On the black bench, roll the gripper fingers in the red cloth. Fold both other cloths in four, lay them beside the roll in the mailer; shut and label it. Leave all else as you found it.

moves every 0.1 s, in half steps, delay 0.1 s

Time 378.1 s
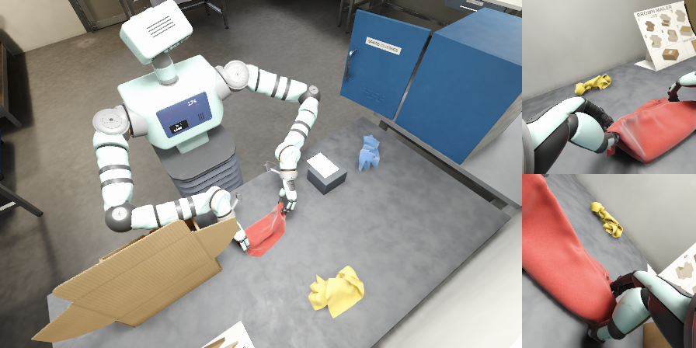C552 R465727347500600500553500415053t512506604i518572605m503572605e384664343 L504712372458587473447500585001t513465603i517452604m504452604e537663472

Rt500497500i500504500m500504500
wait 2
Rt500498500i500502500m500502500
Rt500496500i500503500m500503500
hold
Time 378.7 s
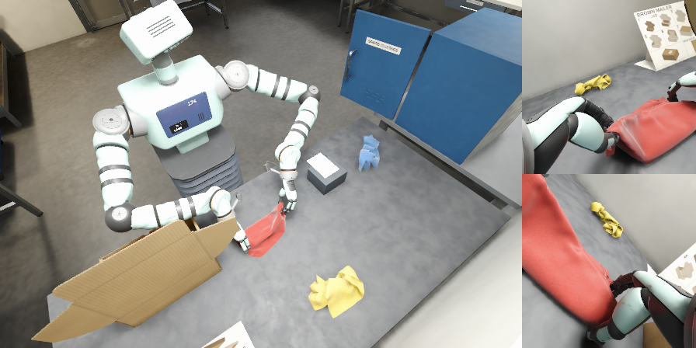C552 R465727347500600500553500415064t512501605i518578605m503578605e384664343 L504712372458587473447500585001t513465603i517452604m504452604e537663472

hold
Rt500498500i500502500m500502500
Rt500496500i500504500m500504500
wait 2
Rt500498500i500502500m500502500
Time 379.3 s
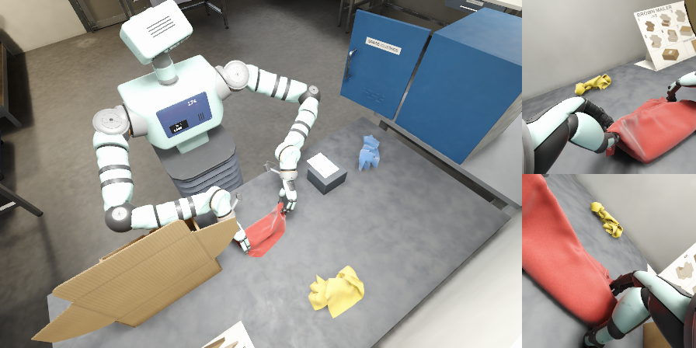C552 R465727347500600500553500415074t512496605i518582605m503582605e384664343 L504712372458587473447500585001t513465603i517452604m504452604e537663472

Rt500497500i500504500m500504500
Rm500503500
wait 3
R498492501m500501500
R498486501t500498499i500501500m500502500
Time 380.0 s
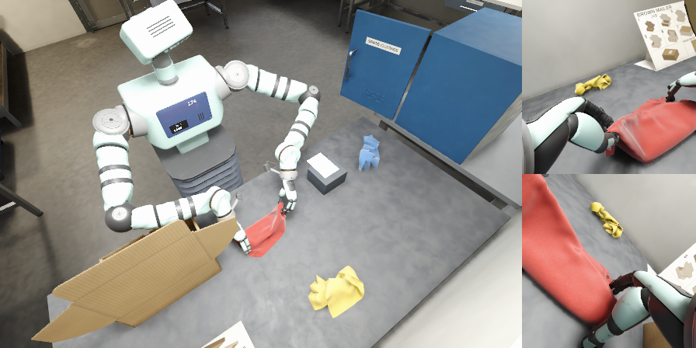C552 R465727347500600500553500415080t512493604i518586605m503585605e384664343 L504712372458587473447500585001t513465603i517452604m504452604e537663472

R496480501
R496472501i500501500m500502500
R497468500
R498468501
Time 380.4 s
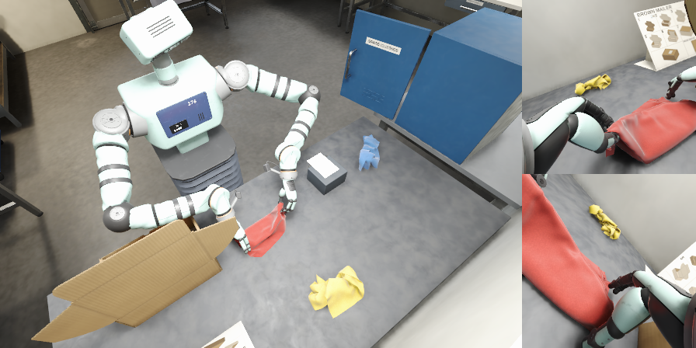C552 R465722347500600500553500415081t512492604i518588605m503587605e383661341 L504712372458587473447500585001t513465603i517452604m504452604e537663472

R500468503t501498500i500501499m500502500e505478494
R502470503t501499500m500501500
R509474508502500496500t500499500m500502500
R518476514506500491500
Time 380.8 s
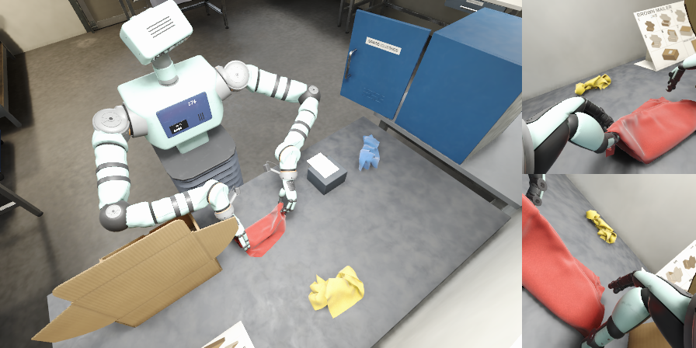C552 R466716347501600500553500415081t513490603i518586605m503589605e384657340 L504712372458587473447500585001t513465603i517452604m504452604e537663472

R525482519509500488500
R530486522507500487500i500504499
R531486521507500487500
R531486521507500487500
